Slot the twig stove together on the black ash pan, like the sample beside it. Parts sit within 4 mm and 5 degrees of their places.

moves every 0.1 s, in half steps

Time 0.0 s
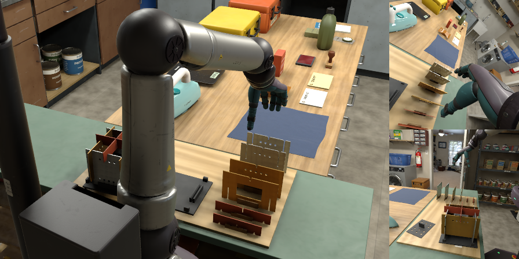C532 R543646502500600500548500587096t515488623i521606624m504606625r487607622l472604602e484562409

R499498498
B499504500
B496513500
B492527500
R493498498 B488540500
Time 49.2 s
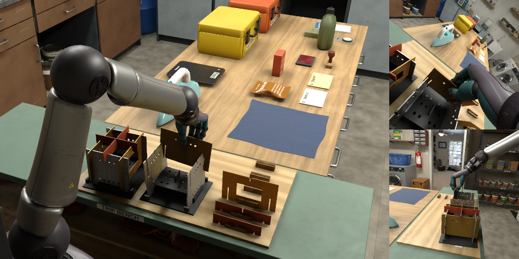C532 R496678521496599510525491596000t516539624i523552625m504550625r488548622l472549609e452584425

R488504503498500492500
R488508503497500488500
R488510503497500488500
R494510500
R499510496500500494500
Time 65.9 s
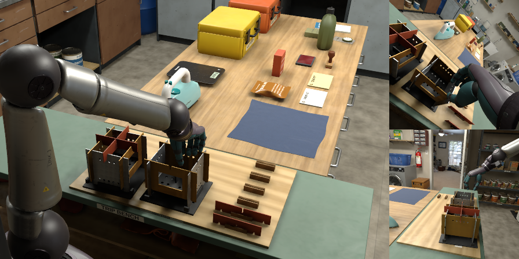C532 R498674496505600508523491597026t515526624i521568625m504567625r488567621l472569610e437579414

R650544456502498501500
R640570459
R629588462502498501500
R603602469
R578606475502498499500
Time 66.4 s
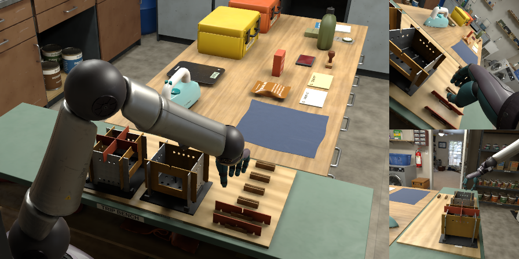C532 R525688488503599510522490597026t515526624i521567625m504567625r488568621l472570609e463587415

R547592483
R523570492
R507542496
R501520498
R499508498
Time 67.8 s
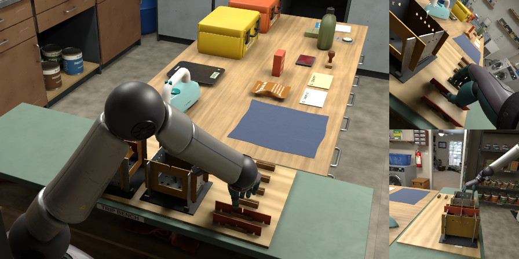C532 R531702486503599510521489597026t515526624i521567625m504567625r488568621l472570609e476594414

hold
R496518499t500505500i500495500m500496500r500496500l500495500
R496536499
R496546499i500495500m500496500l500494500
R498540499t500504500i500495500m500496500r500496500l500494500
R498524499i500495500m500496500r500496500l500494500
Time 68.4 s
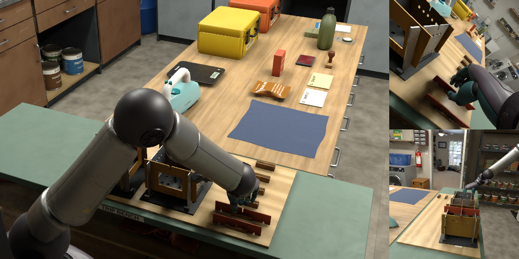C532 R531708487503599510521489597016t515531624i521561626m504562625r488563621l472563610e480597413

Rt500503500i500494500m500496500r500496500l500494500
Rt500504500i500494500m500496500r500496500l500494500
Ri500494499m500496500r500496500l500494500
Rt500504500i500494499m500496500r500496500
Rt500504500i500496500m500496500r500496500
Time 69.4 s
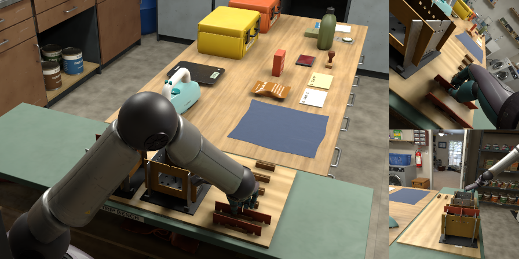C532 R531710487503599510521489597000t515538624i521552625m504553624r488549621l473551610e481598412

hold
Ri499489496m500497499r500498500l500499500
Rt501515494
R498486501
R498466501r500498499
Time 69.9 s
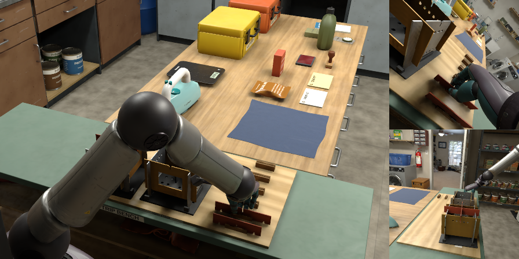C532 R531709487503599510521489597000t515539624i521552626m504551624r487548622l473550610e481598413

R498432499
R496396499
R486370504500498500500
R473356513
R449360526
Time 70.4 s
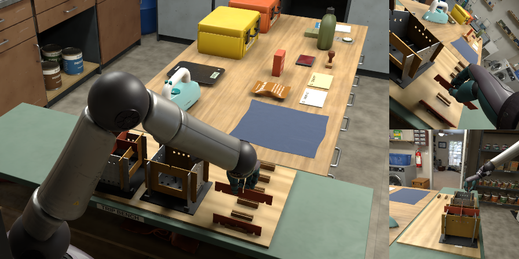C532 R530690487503599511521489597000t515539624i521552626m504551624r487548622l473550610e467589415

R426374540
R404396552498498501500i499489495r501497499
R386422561498498499500
R373448569496496499500
R366472573
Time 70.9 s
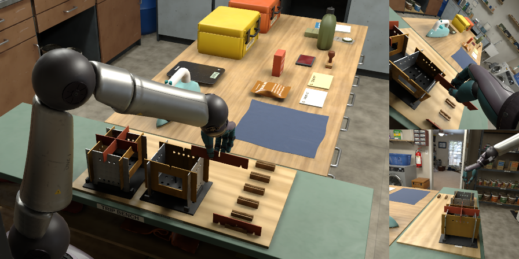C532 R511670498504600509519490598000t515539624i520552625m504551624r487547622l473550610e446581416

R370494572
R379514565498498499500
R402526553
R431532537
R460528521500498500500
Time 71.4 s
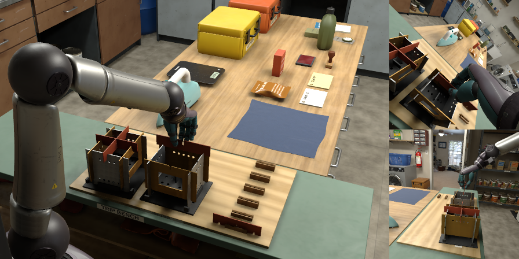C532 R489672511504600507518492598000t515539624i520552625m504551624r487547622l473550610e439580418

R482518509
Rt500514495
R498502499
hold
hold
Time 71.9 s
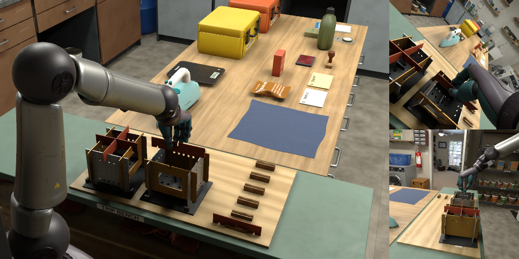C532 R486675512504600507517492598000t515539624i520552625m504551624r487547622l473550610e440580418

hold
hold
R501500498
R503500497
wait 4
R499500496500502500500
R497504497501504498500
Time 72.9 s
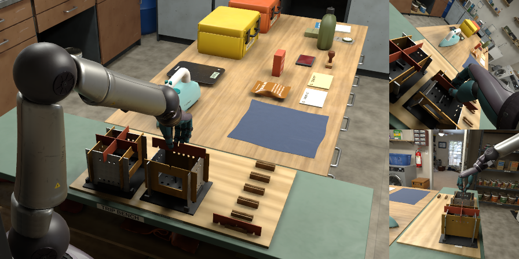C532 R487675512504600507518492598000t515539624i520552625m504551624r487547622l473550610e440580419

R495510497501506498500
R495512497503506497500
R497514497
R499514496t500514495i500489496m501498499
R501514498500502500500
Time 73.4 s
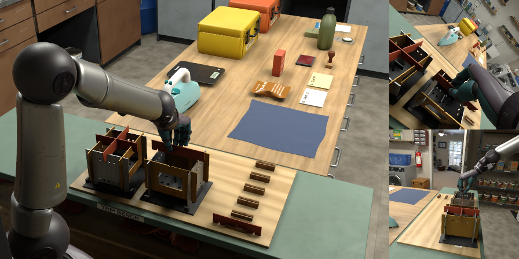C532 R486678512506599509521491597000t515539624i520552625m504551623r487547622l473550610e440580419

R499514498
R499514498
R499514498
R499514498
R499514498
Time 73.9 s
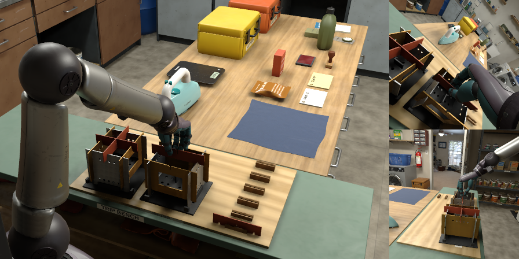C532 R486681512505600508521491597000t515539624i521551626m505550623r487547622l473550610e442580420

R499514496
R499512496
R499508496
R499504498
hold
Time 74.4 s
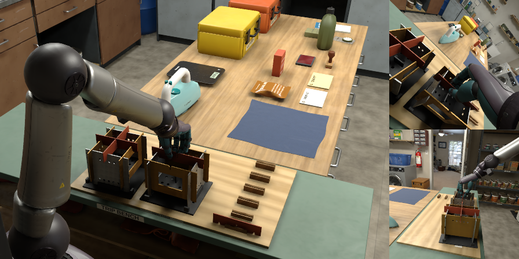C532 R486683512505600508521491597000t515539624i521552626m505550623r487547622l473550610e444581420

hold
Rt500510497i500493497
R499498498t500503499i500498499m500499500r500499500
Rt500499500i500501500m500501500r500501500l500501500
R499494498t500497500i500503500m500504500r500504500l500504500
R499474498t500495500i500506500m500506500r500506500l500506500
R504452493t500486500i500516500m500514501r500519500l500519500
R528434474499500498500t500490500m500513501l500518500
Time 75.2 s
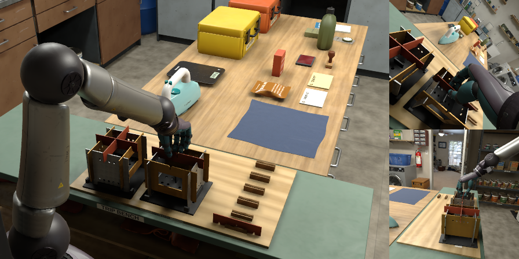C532 R486680512505600508521491597011t515532624i521559626m505558624r487555622l473557610e442580419

R559432449499500496500t500494500i500509499m500509501r500512500l500511500
R590452425498500494500i500502500r500505500l500504499
R610480409498500494500i500499500m499501501
R619510400498500492500
R622530397498500492500m500501500
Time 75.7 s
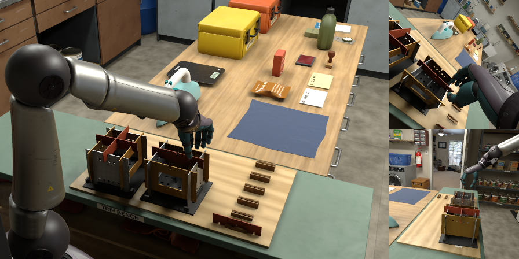C532 R503672498509599507521491597026t515526624i521567626m504567625r487568622l473570609e439580416

R618546399498500492500
R615560401498500492500
R610574407498500492500
R601586413498500492500
R586598428
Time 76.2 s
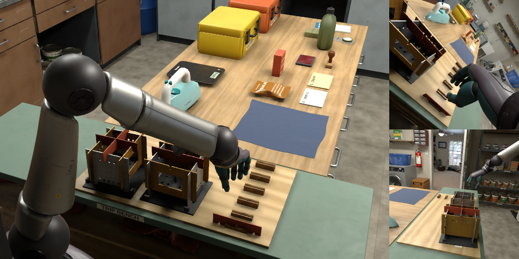C532 R526684479514599506520491598026t515526624i521567626m504567625r487568622l472570609e455583414

R566600443498502494500e601544467
R542588462e583540470
R521566478e560532476
R508540490e536520486
R501520496e519510493
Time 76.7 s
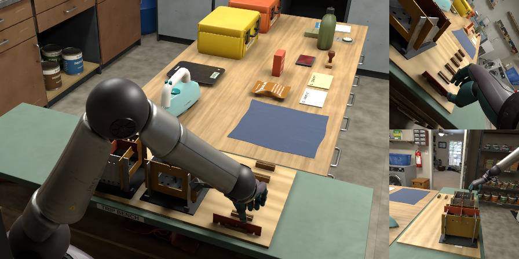C532 R535701471516599505521491597026t515526624i521567626m504567625r487568622l472570609e470590409

Re508504498
hold
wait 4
R496498501
hold
hold
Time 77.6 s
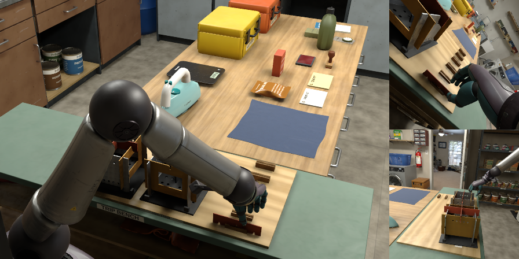C532 R535702471516599505521491597026t515526624i521567626m504567625r487568622l472570609e471591408

hold
hold
R498518501502498499500t500505500i500494500m500496500r500494500l500495500
R498534501
R498544499504498501500i500494500m500496500r500494500l500495500
R498538499t500504500i500494500m500496500r500494500l500496500
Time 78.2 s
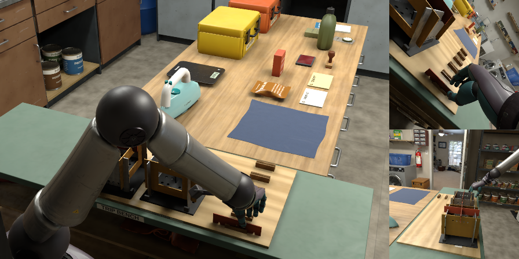C532 R535706472516598506520491597017t515530624i521562626m504564625r487563622l472565609e475593407

R498524499i500494500m500496500r500494500l500496500
Rt500504500i500494499m500496500r500494499l500496500
Rt500504500i500493499m500496500r500494499l500496500
Rt500504500i500494500m500496500r500494500l500496500
Rt500504500m500496500l500496500
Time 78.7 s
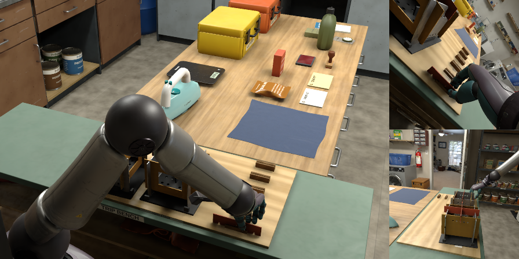C532 R535709472516598507520490597005t515536624i521553626m504558625r487553622l472559609e478595405

Rt500505500m500496500l500495500
Rt499500500i500499499m500495500l500495500
Rm500495500
Rt500505498i499494498m500500499r500496500l501495500
Rt501513496i499491497m500500499
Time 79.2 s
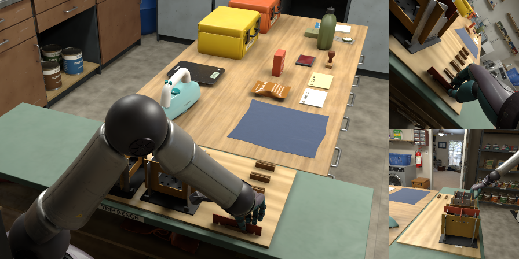C532 R535709472516598507520490597000t515536625i521552626m504551625r487550622l472552609e477595405

Rt502519493i499488496m500499498
hold
Ri498487495r501496498l500499500
hold
R498488501t501516494
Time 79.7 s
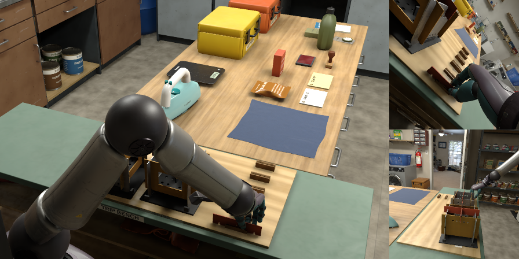C532 R535709472516598507520490597000t515539624i521552626m504551623r487548622l473549609e477595405

R498466501
R493432504499494498500
R485400512499486498500
R475382521498474501500
R461380533498462501500
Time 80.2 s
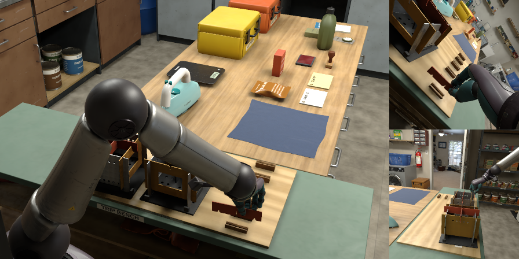C532 R533696474516598508514490599000t515539624i520552626m504551623r487547622l473549609e468589408

R453392541498452501500
R445408550498444501500
R442424553499440502500
R439436558499436502500
R437444558499434502500
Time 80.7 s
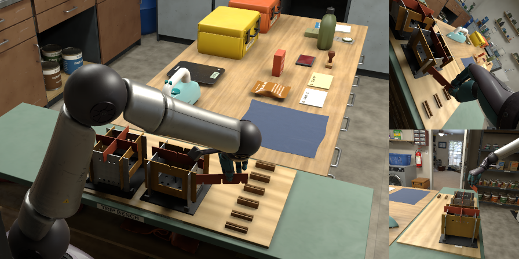C532 R523677484512599512476491597000t515539624i520552626m504551623r487547622l473549609e461586412

R437452560498432501500
R435460561498432501500
R436468562499432502500
R434472563499432502500
R436478562499432502500
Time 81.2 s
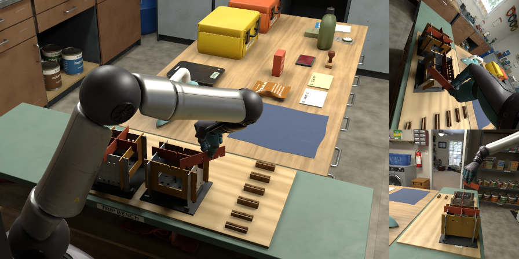C532 R510670497505599515435492575000t515539624i520552626m504551623r487547622l473549609e467588417

R434482563498430501500
R434488563498430501500
R435496561498432501500
R441504557499438502500
R450510546499448502500
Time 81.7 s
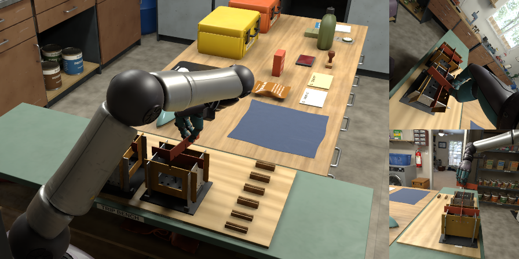C532 R497668509497599514407492537000t515539624i520552626m504551623r487547622l473549609e476595427

R464516534501462502500
R477516521500476500500
R488512509
hold
R498502499
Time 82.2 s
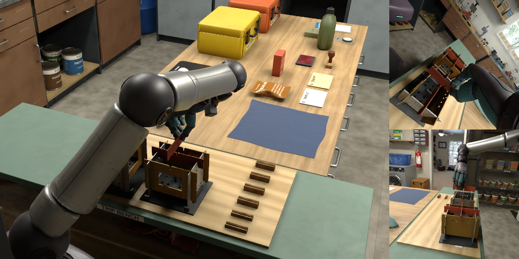C532 R492671514494599512402492520000t515539624i520552626m504551623r487547622l473549609e479599433

hold
hold
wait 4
R499502496
R499506496499498502500
R499510496499496504500r500498499
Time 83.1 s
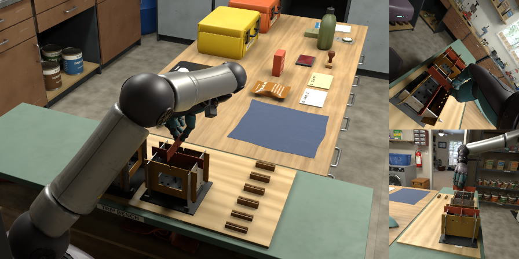C532 R492671514494599512402492519000t515539624i520552626m504551623r487547622l473549609e479599433

R499512496498496507500
R499514496
R499514496
R499514496
R499514496
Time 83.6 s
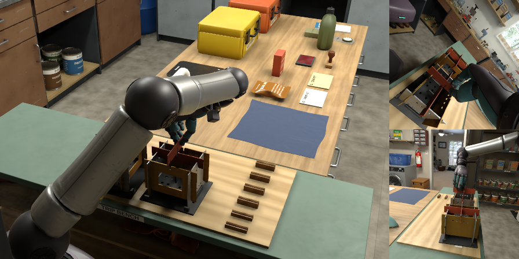C532 R492675514491599511402489518000t515539624i520552626m504551623r487547622l473549609e481601434

R499514498
R499514498
R498514499
R498514499
R498514499
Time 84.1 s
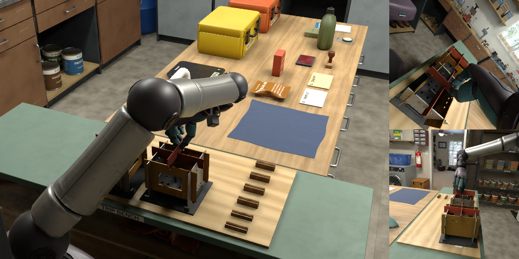C532 R492678514491599511402489518000t515539624i520552626m504551623r487547622l473549609e482602434

R499514498
R499512498
R499512498
R499514498
R499514498
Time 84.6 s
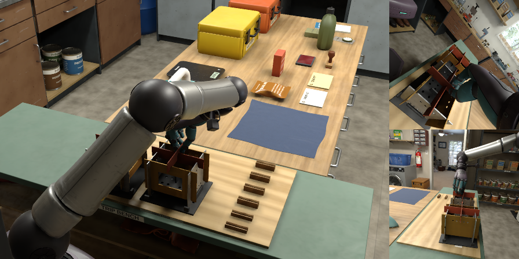C532 R492681514491599511402489518000t515539624i520552626m504551623r487547622l473549609e483603435

R499514498
R498512499
hold
R497504497t501515495
hold
hold
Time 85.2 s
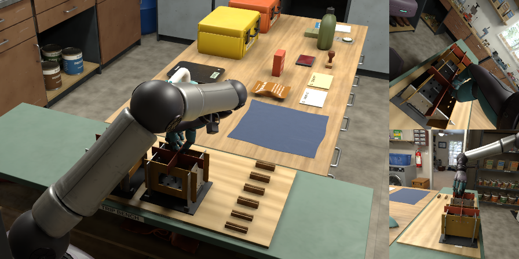C532 R492682514491599511402489518000t515539624i520552626m504551623r487547622l473549609e483604435

R499502498
Rt500507498i500494498m499500500r500499500
R499500498t500499500i500501500m500501500r500501500
Rt500498500i500502500m500503500r500502500l500503500
R499496498t500496500i499504500m501505500r500503499l500505500
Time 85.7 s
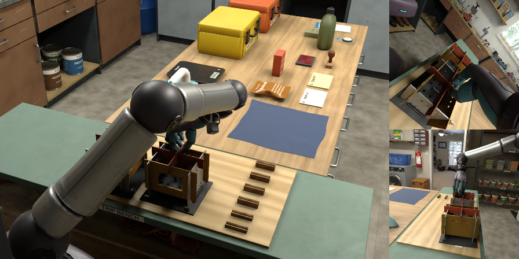C532 R492683514491599511402489518001t515537624i520553626m504553623r487549622l473550609e483604435

R498480499t500489500i500516500m500512501r499518500l499516501
R499460496t500477500i500530499m500523502r499525501l500523501
R500432494t500468500i500528499m500528502r499535500l500530501
R505410486t500464499i501534499m500531502r500536500l500531497
R511396472t501472498i501525499m500531500r502526500l499526494
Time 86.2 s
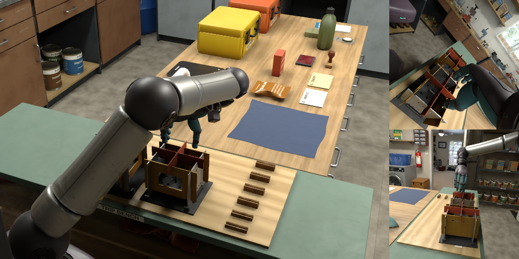C532 R493672513491599511402489518078t515499625i520594626m504589626r485592623l472589609e481601434

R515394457t501483498i501516499m500522499r502518499l501515495
R521404445i501507499r502510499l501511495
R523418440r501507499l500507496
R520438449
R515456461
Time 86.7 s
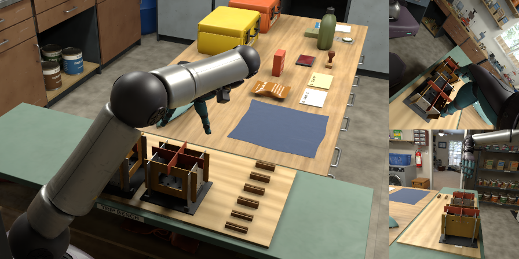C532 R497655503491599512402489518096t515488623i521605625m504606625r488606621l472602604e476596427

R508474477
R503486487
hold
R499498496
hold
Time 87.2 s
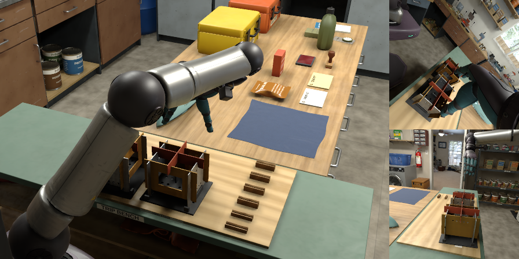C532 R497652501491599511402489518096t515488623i521605625m504606625r488606621l472601604e475595425

hold
hold
hold
hold
hold
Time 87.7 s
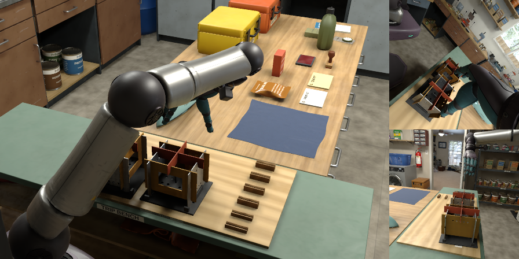C532 R498652501491599511402489518096t515488623i521605625m504606625r488606621l472601604e475595425

done
